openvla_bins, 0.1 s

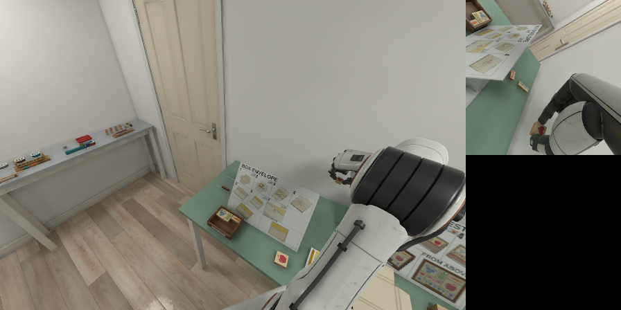R 492 111 784, 23 56 79, -74 -42 52, 10, tips 22 44 177, 22 87 178, 9 64 89, -14 61 79, -31 59 72. Base. Camera 845, 0 -82 -57

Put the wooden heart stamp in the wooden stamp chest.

108 115 130 132 127 125 0 127 129 127 128 128 128 128 128 128 128 128 128 128 128 128 128 128 128
